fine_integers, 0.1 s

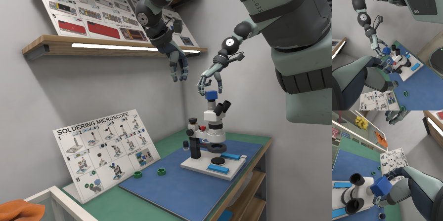R 406 -24 340, 0 0 -100, 67 74 0, 61, tips 13 2 105, 20 76 106, 6 76 105, -8 34 55. L 396 199 414, 0 -1 -100, -8 100 -1, 30, tips 12 -18 105, 20 -60 105, 5 -61 105, -9 -34 55. Base. Camera 41 677 420, 65 -74 -18, -76 -65 -11
40618,-2386,34012,11302,29275,59,6144,1262,231,10472,2030,7626,10572,570,7644,10525,-849,3398,5514,39644,19884,41413,1285,-31362,90,2988,1214,-1802,10466,2007,-6021,10507,507,-6079,10521,-854,-3419,5513,0,0,0

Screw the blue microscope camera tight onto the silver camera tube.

40667,-2443,34052,4149,31062,-23,6127,1260,285,10473,2029,7624,10571,567,7664,10526,-853,3437,5508,39620,19869,41427,1278,-31365,81,2998,1230,-1802,10470,2024,-5996,10503,464,-6065,10519,-852,-3419,5522,5,-4,-2
